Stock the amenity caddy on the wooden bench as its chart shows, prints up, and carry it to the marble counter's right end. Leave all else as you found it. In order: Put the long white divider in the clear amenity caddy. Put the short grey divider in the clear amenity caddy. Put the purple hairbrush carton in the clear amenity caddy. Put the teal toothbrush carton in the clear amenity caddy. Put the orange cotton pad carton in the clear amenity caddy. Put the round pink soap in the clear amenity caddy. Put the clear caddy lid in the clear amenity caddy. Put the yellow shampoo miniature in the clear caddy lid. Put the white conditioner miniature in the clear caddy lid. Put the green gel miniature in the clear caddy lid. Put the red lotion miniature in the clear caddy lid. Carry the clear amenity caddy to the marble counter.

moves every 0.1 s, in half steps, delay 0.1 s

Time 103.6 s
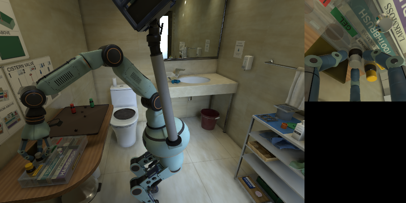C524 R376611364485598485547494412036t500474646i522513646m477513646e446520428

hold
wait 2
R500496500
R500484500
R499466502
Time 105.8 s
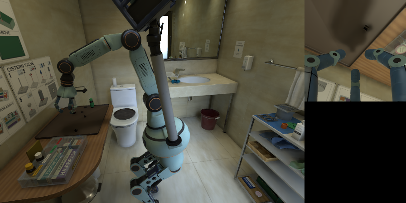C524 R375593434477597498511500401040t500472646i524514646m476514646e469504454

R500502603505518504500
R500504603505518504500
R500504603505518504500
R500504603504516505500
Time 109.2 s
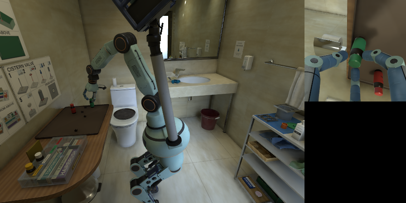C524 R375610510470594513473505404030t500477646i519511646m479512646e460507466

Rt500504500i496497500m503498500
Rt500504500i496497500m503498500
Rt500504500i496497500m503498500
Rt500502500i499500500m504498500
Rt500503498i495497497m504498498
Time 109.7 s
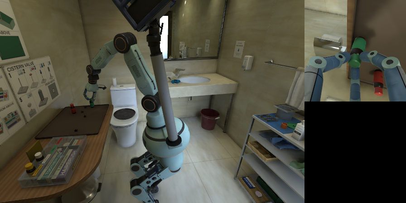C524 R375610510470594513473505404021t500482647i515509647m482510647e460507466

Rt500507496i490494494m509495495
R500498500t500509496i488493493m511494494
R500488500t500506497i491495495m508495496
R498474499i491495496
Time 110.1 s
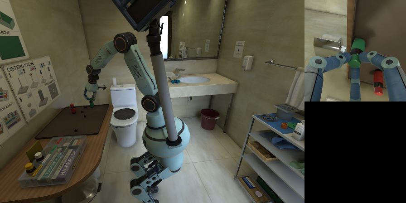C524 R375610510470594513473505404019t500483646i514508646m484509646e460507466

R499462492500498500500
R501458478500496500500
R501464456500492500500
R499472432498488499500
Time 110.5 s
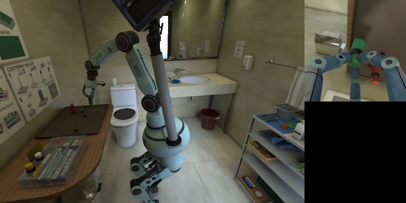C524 R375602507469594513475505403019t500483646i514508646m484509646e463505464

R500484412498484499500
R500492402498480499500
R499494399498478499500
R499494399500478497500t500508497i490494495m509494496
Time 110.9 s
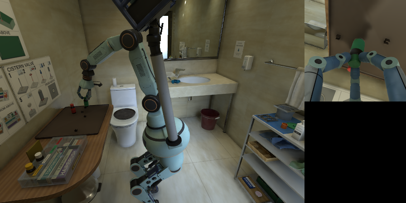C524 R375599487469595508487504401019t500483646i514508646m484509646e469503460

R499494399500478497500t500509497i488493494m511494495
R499494396497476498500t500510496i488493493m511493494
R500494397497474498500
R500496397498474499500
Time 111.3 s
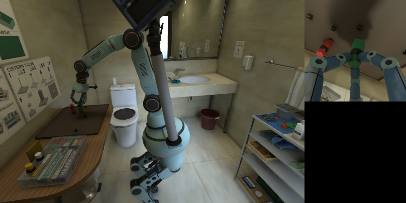C524 R375597465469595503505505400018t500483646i514508646m484509646e473502457

R499496396498474499500
R499494396497474498500
R499494399498474496500
R499496399500474497500
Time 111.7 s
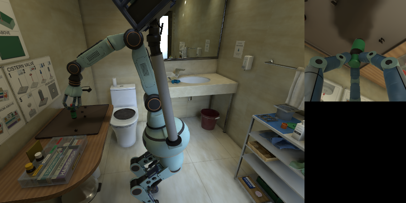C524 R375596442471596497524504403018t500483646i514508646m484509645e473502456

R499496396498474499500
R499496399498474499500
R500494397497474498500
R499494396498476496500
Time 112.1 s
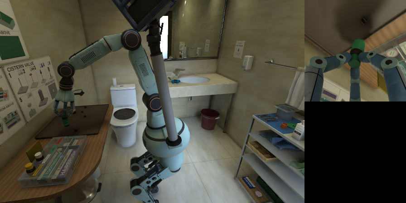C524 R375595420473596492542504409018t500483646i514508646m484509645e468504454

R499496396498478499500
R499496399498478499500
R499494399498480499500
R500496404498482499500
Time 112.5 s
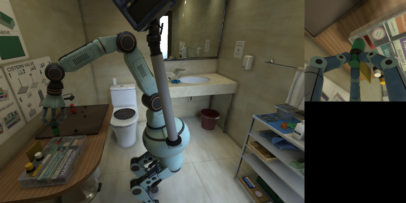C524 R375594397477596488557503418018t500483646i514508646m484509645e462507448

R499502419500486500500
R499506436500490500500
R499516462498494499500t500506497i492495496m506495497
R501524483
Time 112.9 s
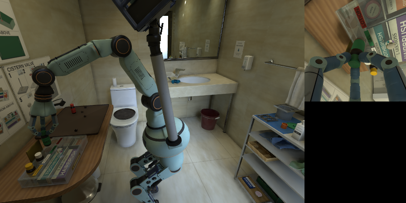C524 R375595380478597486564504424018t500483646i514508646m484509645e456511440

R500516493
R500506497t500507497m507496497
hold
hold
R502500501502498504500
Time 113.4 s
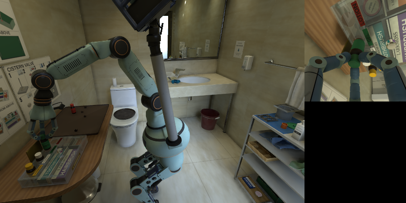C524 R375598379479597486565503424019t500482646i514508646m483509646e454512439

R501502498504498505500
R501506498
R500512500
R499518502
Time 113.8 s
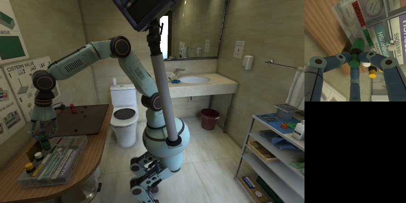C524 R375598379477596487565505424019t500482646i514508646m483509646e455512438

R500522500
R500528500
R500532500
R500532500
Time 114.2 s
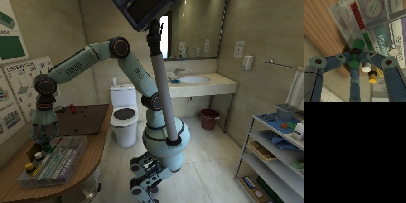C524 R375603379477596487565505424019t500482646i514508646m483509646e453513438

R500528500
R500522500
R500514500
R500506500
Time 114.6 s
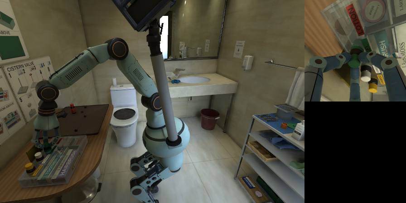C524 R375609379477596487565505424019t500482646i514508646m483509646e452514437

R500502500
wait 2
Rt500504498i496497498m503498498
Rt500499500i499500500m501500500
Rt500498500i502501500m498501500
Rt500496500i504502500m497502500
Rt500492500i510506500m492505500
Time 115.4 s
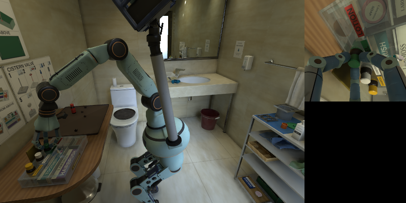C524 R375610379477596487565505424021t500481646i515508647m482509646e451514436

Rt500492500
Rm496503500
Rm499501500
hold
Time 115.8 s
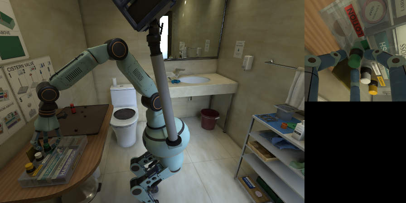C524 R375610379477596487565505424039t500473646i524513646m476514646e451514436

R500498500m500500501
R500490500
R500476500
R500460507500502500500
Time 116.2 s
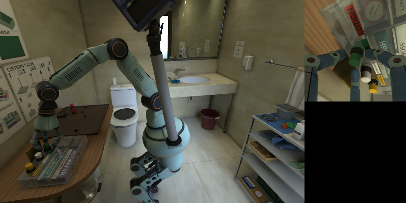C524 R375609379477596487565505424040t500472646i525514647m475514647e452514437

R495446519500506500500
R491446538501510498500
R485456562501514498500
R481472581500516500500
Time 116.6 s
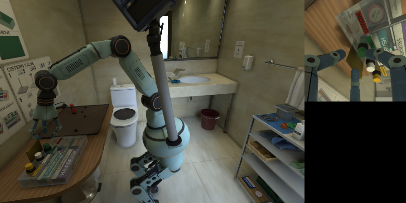C524 R373598385476596488561505421040t500472646i525514647m475514647e455511440

R478486594500518500500
R476494600502520501500
R476500600502522501500
R478502599500524500500
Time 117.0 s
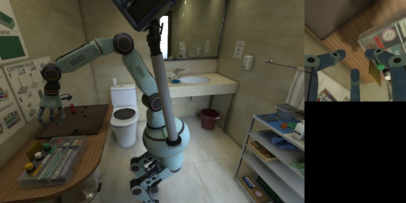C524 R368595406474596491549505413040t500472646i525514647m476514647e458508447

R476502600500524500500
R478500599500524503500
R478500599500524503500
R478502599500524503500
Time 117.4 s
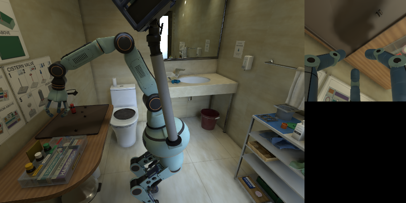C524 R363595428472596495533505406040t500472646i525514647m476514647e460507452

R476502600500524503500
R476502600500524503500
R476502600500524503500
R476502600500524503500
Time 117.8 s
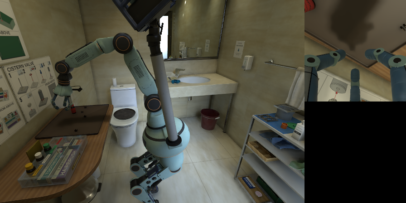C524 R358596450470596499515504401040t500472646i525514647m476514647e459507455

R476500597500522503500
R476500600500520503500
R478502599500518503500
R479502590502516504500
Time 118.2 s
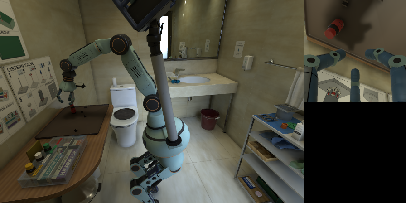C524 R353596472469595503499503400040t500472646i525514647m476514647e455509459

R483506575500512503500
R487512553500508503500
R491520531500506503500
R496520515
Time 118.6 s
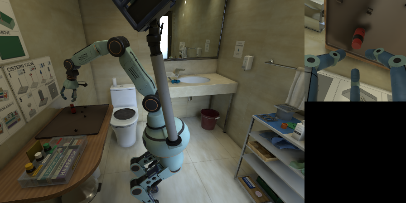C524 R349598486468594506491503400040t500472646i525514647m476514647e450511463

hold
hold
hold
R500512497
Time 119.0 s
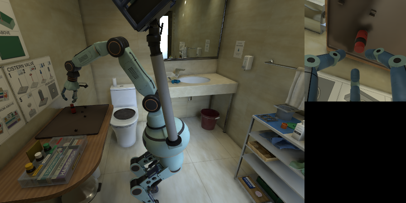C524 R349600487467594506490503401040t500472646i525514647m476514647e449512464

R498526496
R498534496
R498536499
R500532500
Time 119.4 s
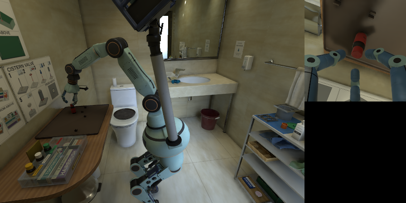C524 R349606487467594506490503401040t500472646i525514647m476514647e448513464

R500526500
R501516498
hold
R502500501
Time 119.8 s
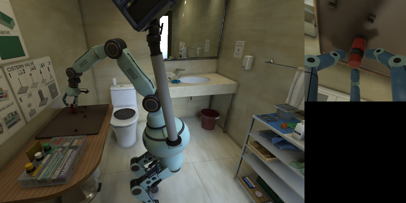C524 R349610486467594506490503401040t500472646i525514647m476514647e446514465

hold
Rt500504501i496498500m505497500
hold
Rt500504500i496498500
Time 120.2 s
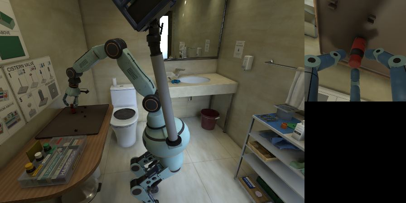C524 R349610487467594506490503401037t500474647i523513647m477513647e446514465

Rt500506500i496497500m505497500
Rt500506500i496497500m505497500
Rt500505500i496497500m505497500
Rt500506500i495498500m505497500
